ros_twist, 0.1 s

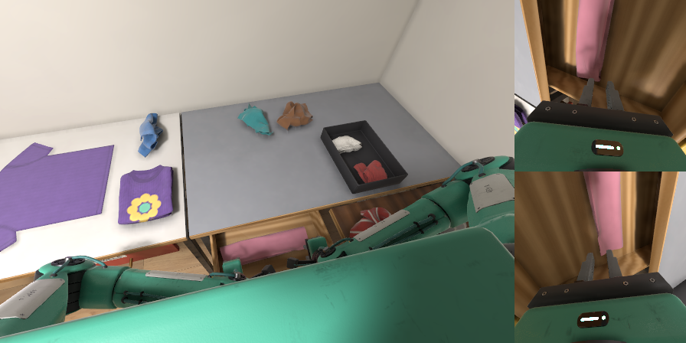R 295 -223 773, 43 0 -90, 90 2 43, 24. L 283 19 774, 43 1 -90, -90 -3 -43, 24. Base. Head -12 54. Camera 125 -17 1507, 57 -12 -81, -21 -98 0

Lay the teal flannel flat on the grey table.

right_twist: {linear: {x: 0.014, y: -0.002, z: 0.059}, angular: {x: -0.01, y: 0.14, z: 0.00}}
right_gripper: {position: 0.024}
left_twist: {linear: {x: 0.026, y: 0.004, z: 0.055}, angular: {x: -0.01, y: 0.15, z: 0.00}}
left_gripper: {position: 0.024}
cmd_vel: {linear: {x: 0.000, y: 0.000}, angular: {z: 0.00}}
head: {pan: 0.00, tilt: 0.00}
